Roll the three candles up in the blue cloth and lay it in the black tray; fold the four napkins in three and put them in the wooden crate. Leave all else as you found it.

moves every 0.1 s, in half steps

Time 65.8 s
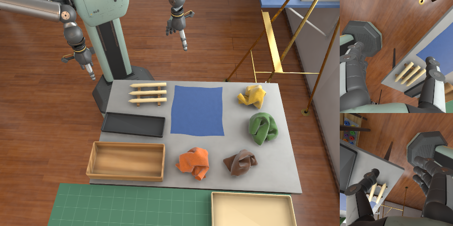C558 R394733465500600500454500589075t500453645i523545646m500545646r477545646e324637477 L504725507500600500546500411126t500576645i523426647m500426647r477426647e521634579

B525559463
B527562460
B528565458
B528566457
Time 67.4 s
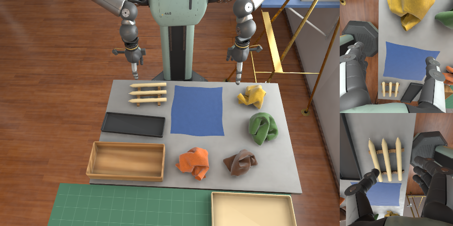C558 R451733465500600500498500600075t500453645i523545646m500545646r477545646e394637507 L568725454500600500501500400126t500576645i523426647m500426647r477426647e616634509

B513533479
B511527482
B509522486
B506516490
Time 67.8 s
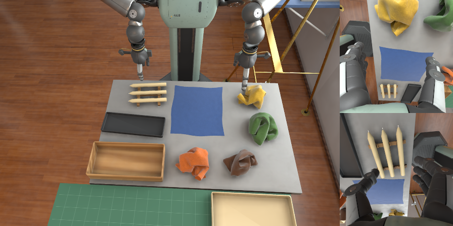C558 R458733463500600500505500600075t500453645i523545646m500545646r477545646e403637508 L575725445500600500495500400126t500576645i523426647m500426647r477426647e625634498

B503509494
hold
hold
hold
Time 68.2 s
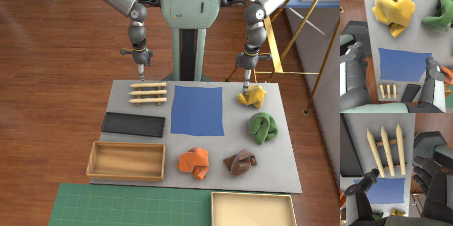C558 R459733463500600500506500600075t500453645i523545646m500545646r477545646e405637509 L576725443500600500494500400126t500576645i523426647m500426647r477426647e626634496

hold
hold
hold
hold
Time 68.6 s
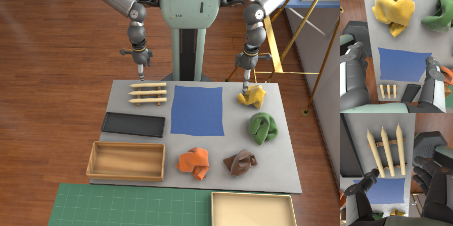C558 R459733462500600500506500600075t500453645i523545646m500545646r477545646e405637509 L576725443500600500494500400126t500576645i523426647m500426647r477426647e626634496

hold
hold
E488503
E461510
E428519
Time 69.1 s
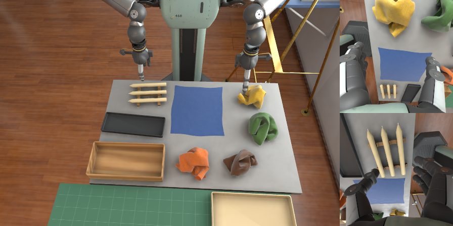C558 R459733462500600500506500600075t500453645i523545646m500545646r477545646e405637509 L576725443500600500494500400126t500576645i523426647m500426647r477426647e626634496

E403526
E396528
E409524
E439516
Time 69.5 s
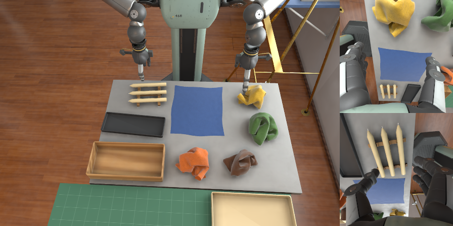C558 R459733462500600500506500600075t500453645i523545646m500545646r477545646e405637509 L576725443500600500494500400126t500576645i523426647m500426647r477426647e626634496

hold
hold
hold
hold
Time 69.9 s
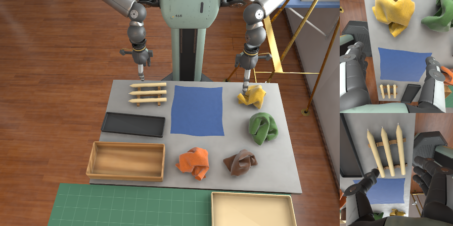C558 R459733462500600500506500600075t500453645i523545646m500545646r477545646e405637509 L576725443500600500494500400126t500576645i523426647m500426647r477426647e626634496

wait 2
R502504498t500501500i500499500m500499500r500499500
R502510492500498500500t500502500i500498500m500498500r500498500
R503516484t500501500i500499500m500499500r500499500
R505520480500498500500t500507500i500496500m500496500r500496500
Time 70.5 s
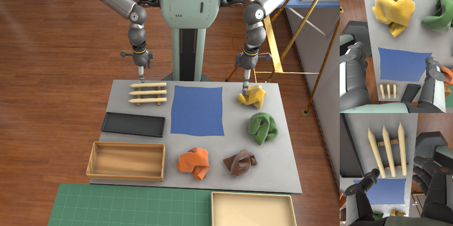C558 R459735460500600501505499600073t500454645i523544646m500544646r477544646e406638506 L576725443500600500494500400126t500576645i523426647m500426647r477426647e626634496

R507524476498496500500t500501500i500498500m500498500r500498500e510520469
R507526476t500503500i500496500m500496500r500496500e506530466
R506528474500496500500t500505500i500495500m500495500r500495500e510528465
R506528474500496500500i500495500m500495500r500495500e516518467
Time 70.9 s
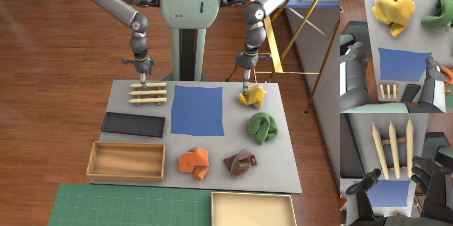C558 R461741454500600501503499600065t500457645i523540646m500540646r477540646e408642500 L576725443500600500494500400126t500576645i523426647m500426647r477426647e626634496

R506528472t500505500i500495500m500495500r500495500
R506528472498498500500t500505500i500495500m500495500r500495500
R506528474500496500500t500505500i500495500m500495500r500495500
R506526474500496500500t500505500i500495500m500495500r500495500e514522473
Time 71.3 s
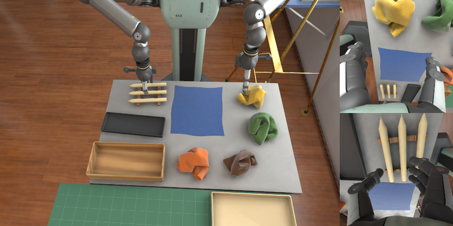C558 R462747448500600501500499600054t500463645i523534646m500534646r477534646e411645494 L576725443500600500494500400126t500576645i523426647m500426647r477426647e626634496

R507524476498496500500t500505500i500495500m500495500r500495500e511524475
R505522480t500505500i500495500m500495500r500495500
R505516484498498500500t500505500i500495500m500495500r500495500
R503512490t500506500i500496500m500496500r500496500
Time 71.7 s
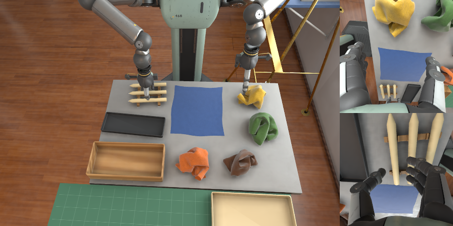C558 R463752443500600500498500600043t500468645i523529647m500529647r477529647e414649489 L576725443500600500494500400126t500576645i523426647m500426647r477426647e626634496

R502506496t500508498i500496499m500496499r500496499
R500500500t500502500i500499500m500499500r500499500
Rt500504499i500498500m500498500r500498500
Rt500499501i500500501m500500501r500500501
Rt500499500
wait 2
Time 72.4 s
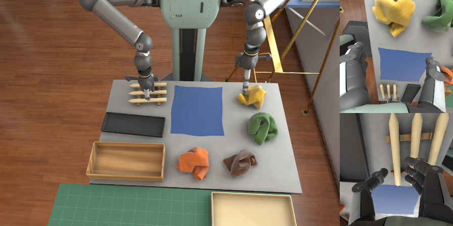C558 R464753442500600500498500600036t500472645i523526647m500526647r477526647e414650489 L576725443500600500494500400126t500576645i523426647m500426647r477426647e626634496

R500496504
hold
hold
hold
R500506502t500501500
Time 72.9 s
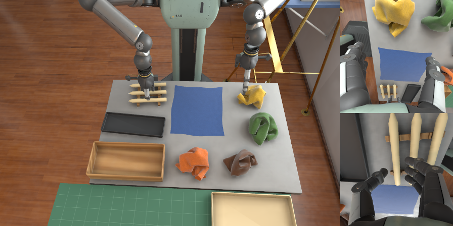C558 R464753442500600500498500600036t500472645i523526647m500526647r477526647e414650489 L576725443500600500494500400126t500576645i523426647m500426647r477426647e626634496

R500512502i500498499m500498499r500498499e498518492
R498520502t500502499
R498526502t500506499i500496499m500496499r500496499
R500528502t500502500i500499500m500499500r500499500
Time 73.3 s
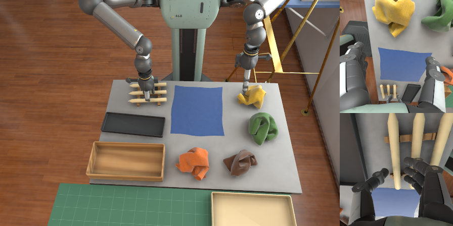C558 R463758442500600500498500600031t500475644i523524646m500524646r477524646e413653487 L576725443500600500494500400126t500576645i523426647m500426647r477426647e626634496

R500528502t500505499i500498500m500498500r500498500
R500528502500498500500t500499501i500500501m500500501r500500501e497528488
R500528504e493536488
R500522502e495530490
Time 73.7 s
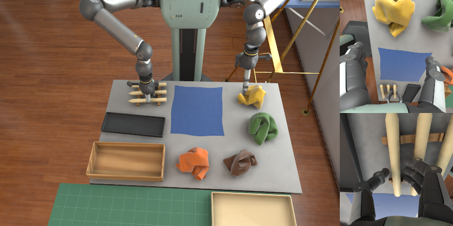C558 R464765443500600500497500600031t500475645i523523647m500523647r477523647e413659485 L576725443500600500494500400126t500576645i523426647m500426647r477426647e626634496

R500514500e498516494
Re502506496
hold
R500500504
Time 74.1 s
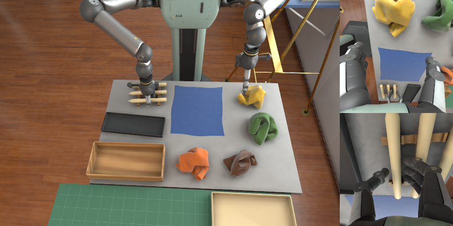C558 R464766442500600500497500600031t500475645i523523647m500523647r477523647e413661485 L576725443500600500494500400126t500576645i523426647m500426647r477426647e626634496

hold
hold
Rr500501499
Rt500504500i500495500m500496500r500496500
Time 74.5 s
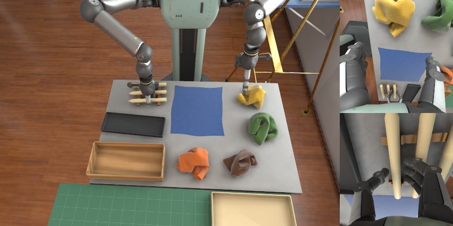C558 R464766442500600500497500600031t500475645i523523647m500523647r477523646e413661485 L576725443500600500494500400126t500576645i523426647m500426647r477426647e626634496

Rt500505500i500494500m500494500r500495500
Rt500505500i500494500m500494500
Rt500505500i500494500m500494500r500495500
Rt500505500r500495500
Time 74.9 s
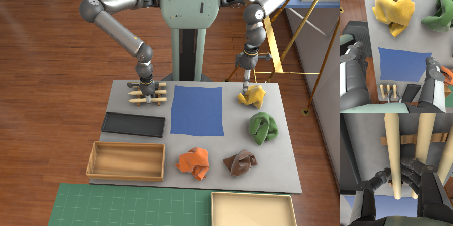C558 R464766442500600500497500600019t500480645i523517647m500517647r477517647e413661484 L576725443500600500494500400126t500576645i523426647m500426647r477426647e626634496

Rt500501499i500498499m500499499r500499499
Rt500505498i500497498m500497498r500499499
Rt500509497i500495498m500495498r500497499
Rt500510496i500494498r500496498
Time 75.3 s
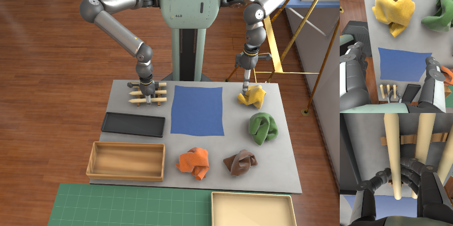C558 R464766442500600500497500600017t500481645i523516647m500516646r477516646e413661485 L576725443500600500494500400126t500576645i523426647m500426647r477426647e626634496

Rt500510496m500494498r500495498
Ri500494498
Rr500495499
Ri500493498
R500492502
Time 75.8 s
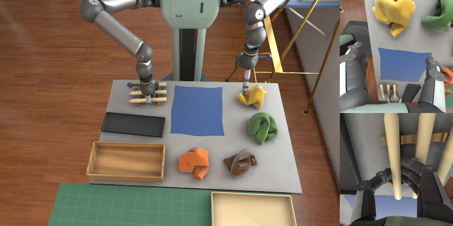C558 R464766442500600500497500600016t500482644i523516647m500516646r477516646e413661485 L576725443500600500494500400126t500576645i523426647m500426647r477426647e626634496

R498484502
R498474502
R500464502
R508458500
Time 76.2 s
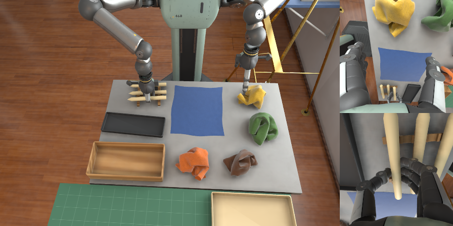C558 R463761442500600500497500600016t500482644i523516647m500516646r477516646e412658486 L576725443500600500494500400126t500576645i523426647m500426647r477426647e626634496

R522460495500502500500
R539470490
R561484482500502500500
R575494480500504500500
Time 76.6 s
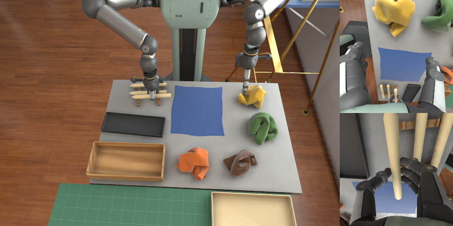C558 R472755440500600500499500600016t500482644i523516647m500516646r477516646e418655483 L576725443500600500494500400126t500576645i523426647m500426647r477426647e626634496

R581498477500504500500e572498462
R583498477500504498500e576498465
R583498477500504498500
R583498477500504500500
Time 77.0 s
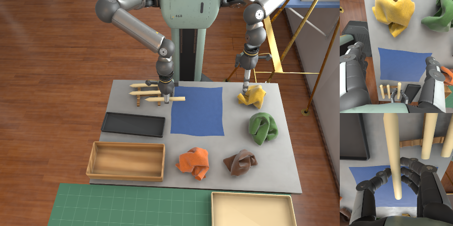C558 R490755434500600501502499600016t500482644i523516647m500516646r477516646e434655476 L576725443500600500494500400126t500576645i523426647m500426647r477426647e626634496

R583498477498504500500
R583498477498504498500
R581498477500504498500
R581498477500504500500
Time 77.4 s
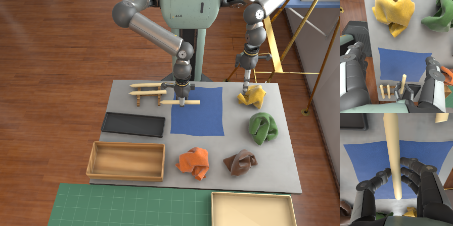C558 R508755429500600501505499600016t500482644i523516647m500516646r477516646e451658471 L576725443500600500494500400126t500576645i523426647m500426647r477426647e626634496

R581498477498504500500
R575502480
R563508484500504498500
R545516487
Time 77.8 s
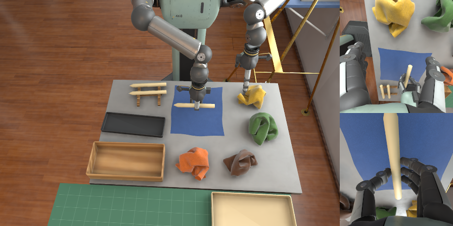C558 R525756424500600501508499600016t500482644i523515647m500516646r477516646e469662469 L576725443500600500494500400126t500576645i523426647m500426647r477426647e626634496

R526526492
R512532497498500500500
R504534502t500509497i500494498r500494498
R500528502
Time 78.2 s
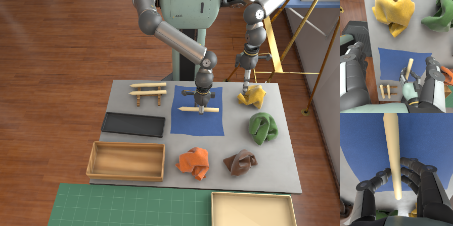C558 R529763423500600500508500600016t500482644i523516647m500516646r477516646e474667468 L576725443500600500494500400126t500576645i523426647m500426647r477426647e626634496

R498520502
R496512502
hold
R498500502
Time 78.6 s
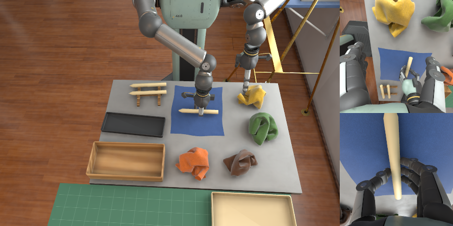C558 R529766423500600500508500600017t500482644i523516647m500516646r477515646e474669468 L576725443500600500494500400126t500576645i523426647m500426647r477426647e626634496

hold
hold
hold
R498502504
R498504504
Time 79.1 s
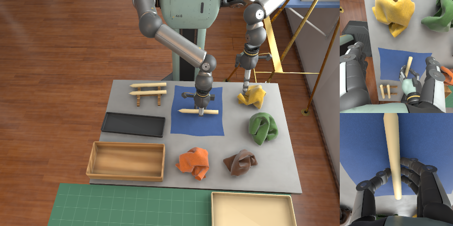C558 R529767423500600500508500600017t500482644i523516647m500516646r477515646e474669468 L576725443500600500494500400126t500576645i523426647m500426647r477426647e626634496

R496504502
R496504502
R498504504
R498504504
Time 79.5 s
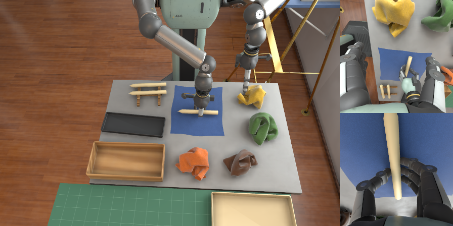C558 R529768423500600500508500600017t500482644i523516647m500516646r477515646e474670468 L576725443500600500494500400126t500576645i523426647m500426647r477426647e626634496

R498504502
R498506502
R498506504
Rr500496498
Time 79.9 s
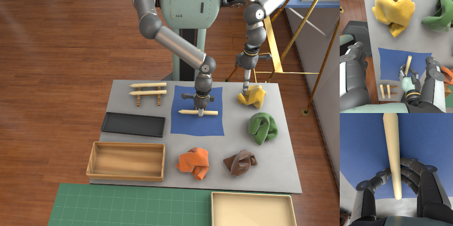C558 R529769423500600500508500600016t500481644i523515646m500515646r477515646e474671467 L576725443500600500494500400126t500576645i523426647m500426647r477426647e626634496

R498498502
hold
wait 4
Rt500509497i500495499m500495499r500496499
Rt500504499i500500499m500500499r500501500
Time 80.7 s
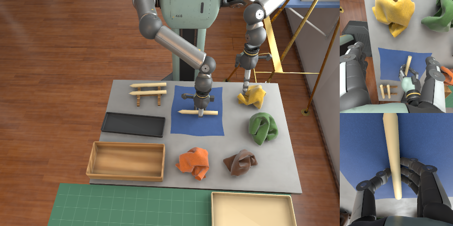C558 R529769423500600500508500600017t500481644i523515647m500516646r477516646e474671467 L576725443500600500494500400126t500576645i523426647m500426647r477426647e626634496

Rt500497500i500505500m500505500r500505500
Rt500495500i500507500m500507500r500506500
Rt500494500i500506500m500506500r500506500
Rt500494500r500503500
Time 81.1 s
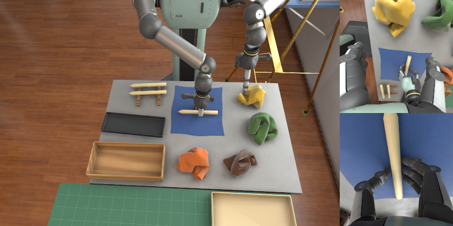C558 R529769423500600500508500600027t500478644i523522646m500522646r477522646e474671468 L576725443500600500494500400126t500576645i523426647m500426647r477426647e626634496

Rm500501500
Rt500496501
Rm500501500r500501500
Rt500503500i500498500m500499500r500499500
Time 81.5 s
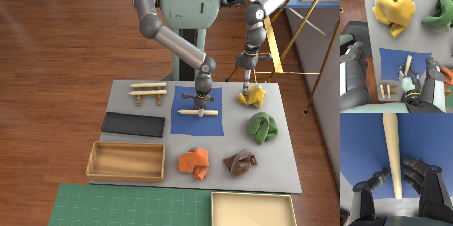C558 R529769423500600500508500600031t500474645i523523646m500523646r477523646e474671468 L576725443500600500494500400126t500576645i523426647m500426647r477426647e626634496

Rt500508498i500496499m500497499r500497499
Rt500511497i500495499m500495499r500495499
Rt500499501i500501501m500501501r500501501
Ri500503501m500502501
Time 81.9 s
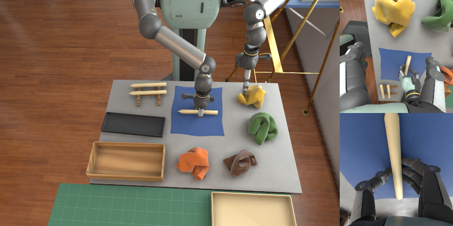C558 R529769423500600500508500600023t500480644i523520646m500521646r477521646e474671467 L576725443500600500494500400126t500576645i523426647m500426647r477426647e626634496

Rt500494502
hold
R498494502
R498484502
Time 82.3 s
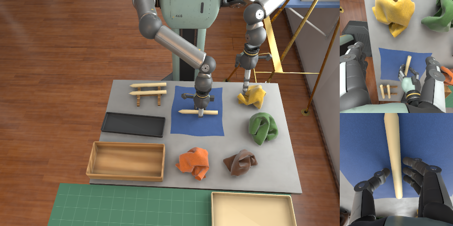C558 R529769423500600500508500600028t500477645i523522647m500522647r477522647e474670468 L576725443500600500494500400126t500576645i523426647m500426647r477426647e626634496

R498472502
R498464502
R490460507
R481460511
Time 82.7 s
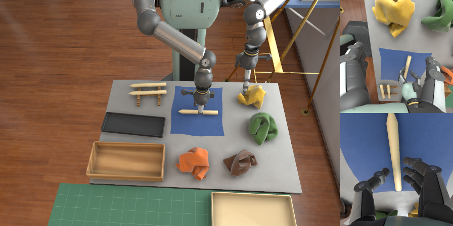C558 R528762423500600500508500600029t500476645i523522647m500522647r477522647e472666468 L576725443500600500494500400126t500576645i523426647m500426647r477426647e626634496

R463468520500498500500
R444478527
R432488534500496500500
R426492536
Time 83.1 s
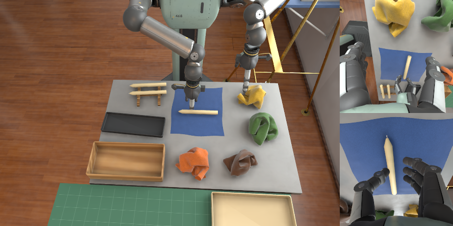C558 R515757429500600500506500600029t500476645i523522647m500522647r477522647e459661469 L576725443500600500494500400126t500576645i523426647m500426647r477426647e626634496

R422494539500496500500
R424494539502496500500
R424494539502496500500e425486520
R424492539
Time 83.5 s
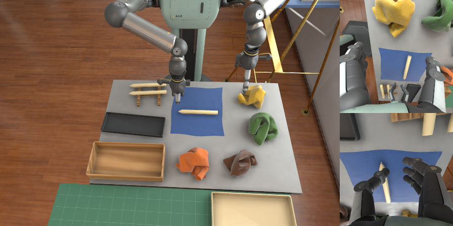C558 R499756437501600500503500600029t500476645i523522647m500522647r477522647e441658472 L576725443500600500494500400126t500576645i523426647m500426647r477426647e626634496

R424492537500496500500
R422494537
R422496539500496500500
R424494539
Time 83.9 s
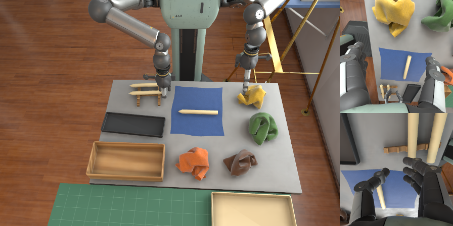C558 R482755445501600499501501600029t500476645i523522647m500522647r477522647e424657479 L576725443500600500494500400126t500576645i523426647m500426647r477426647e626634496

R426492538502496500500
R426494538502496502500e440494542
R430498534500496502500
R442504530
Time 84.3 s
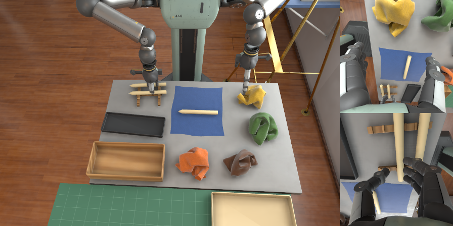C558 R467754453500600500498500600029t500476645i523522647m500522647r477522647e410657489 L576725443500600500494500400126t500576645i523426647m500426647r477426647e626634496

R459514520
R481522509
R494524504
R500520502
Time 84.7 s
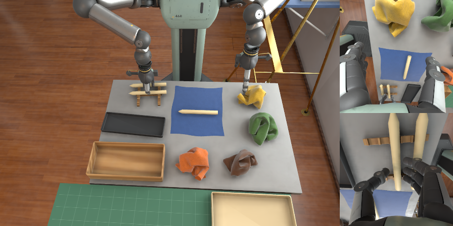C558 R463758454500600500498500600029t500476645i523522647m500522647r477522647e405659491 L576725443500600500494500400126t500576645i523426647m500426647r477426647e626634496

R502512502
hold
R500500502
hold
hold
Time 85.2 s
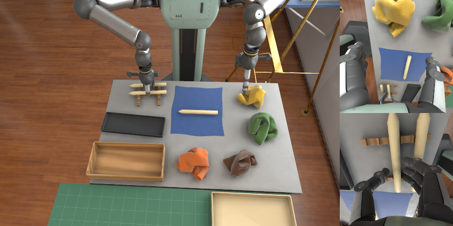C558 R463760455500600500498500600029t500476645i523522647m500522647r477522647e405661491 L576725443500600500494500400126t500576645i523426647m500426647r477426647e626634496

R500502502
R500508502
R500514500
R502520500
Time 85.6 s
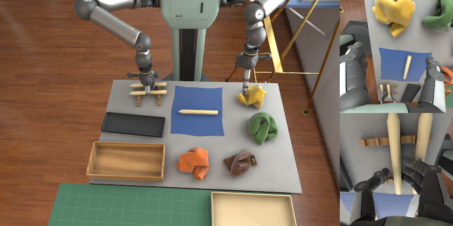C558 R463763454500600500498500600029t500476645i523522647m500522647r477522647e405662490 L576725443500600500494500400126t500576645i523426647m500426647r477426647e626634496

R502520502
R500516502
R500510502
hold
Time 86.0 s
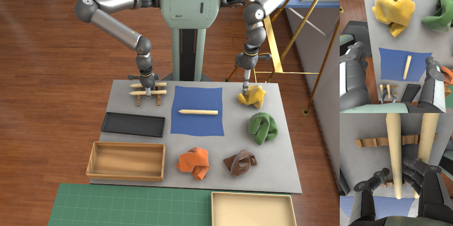C558 R463766454500600500498500600029t500476645i523522647m500522647r477522647e406664489 L576725443500600500494500400126t500576645i523426647m500426647r477426647e626634496

hold
Rt500501500i500499500r500499500
Rt500504500i500496500m500496500r500496500
Rt500506500i500495500m500495500r500494500
Ri500495500m500495500
Rt500506500i500495500m500495500r500495500
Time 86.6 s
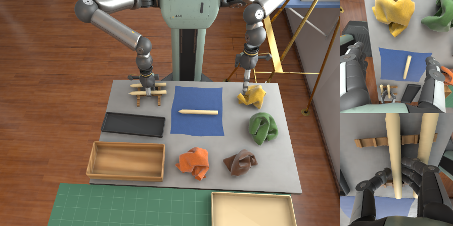C558 R463766454500600500498500600020t500480645i523518647m500518647r477518647e406664489 L576725443500600500494500400126t500576645i523426647m500426647r477426647e626634496

Rt500502499i500499499m500499499r500499499
Rt500505498i500498499m500498499r500498499
Rt500509496i500496498m500496498r500496498
Rt500510496r500495498
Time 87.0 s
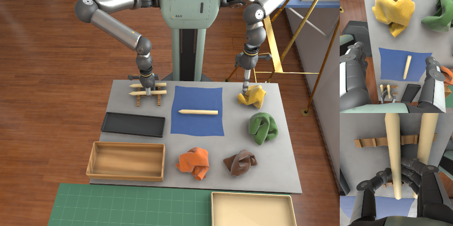C558 R463766454500600500498500600018t500482645i523517646m500517646r477517646e406664489 L576725443500600500494500400126t500576645i523426647m500426647r477426647e626634496

Rt500510496i500494498m500494498r500494498
hold
Rt500509497
hold
hold
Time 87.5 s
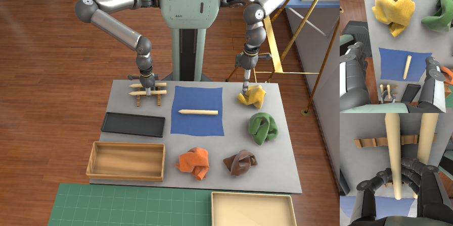C558 R463766454500600500498500600017t500483644i523517646m500517646r477516646e406664489 L576725443500600500494500400126t500576645i523426647m500426647r477426647e626634496

R500492502
R500484502
R498474502e500482506
R500464502
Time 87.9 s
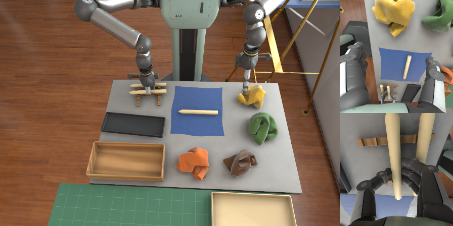C558 R463763454500600500498500600017t500483644i523517646m500517646r477516646e406662490 L576725443500600500494500400126t500576645i523426647m500426647r477426647e626634496

R508458500
R518462497
R537470490
R557484485500502500500
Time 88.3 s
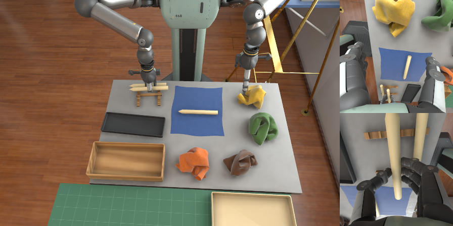C558 R467756453500600500498500600017t500483644i523517646m500517646r477516646e409658489 L576725443500600500494500400126t500576645i523426647m500426647r477426647e626634496

R571492482500504500500
R577498481e571496456
R581498479500504500500e576496457
R581498479e574500462
